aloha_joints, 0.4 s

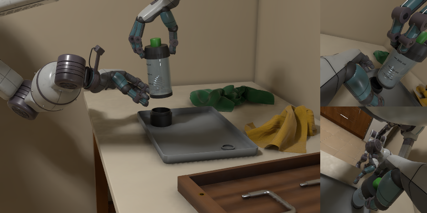R joints -39 143 72 78 134 -104 -119, 737 -209 244, 8 -4 -100, -94 32 -8, 69, tips 21 13 153, 30 102 155, 5 102 154. L joints 75 3 -68 110 -24 -109 138, 705 -188 99, 74 -41 -54, -48 -88 1, 93, tips 22 -1 153, 30 -115 155, 6 -114 155. Torso joints 362. Camera 136 -1519 498, 41 87 -29, 91 -42 0
[1.312, 0.059, -1.184, 1.919, -0.413, -1.900, 2.405, 0.78, 0.022, -0.001, 0.153, 0.030, -0.115, 0.155, 0.006, -0.114, 0.155, -0.677, 2.503, 1.262, 1.366, 2.331, -1.824, -2.079, 0.58, 0.021, 0.013, 0.153, 0.030, 0.102, 0.155, 0.005, 0.102, 0.154, 0.362]

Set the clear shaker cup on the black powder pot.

[1.317, 0.098, -1.154, 1.944, -0.354, -1.891, 2.359, 0.78, 0.022, -0.001, 0.153, 0.030, -0.115, 0.155, 0.006, -0.114, 0.155, -0.664, 2.533, 1.273, 1.355, 2.348, -1.825, -2.054, 0.46, 0.023, 0.049, 0.147, 0.029, 0.078, 0.152, 0.006, 0.090, 0.152, 0.361]
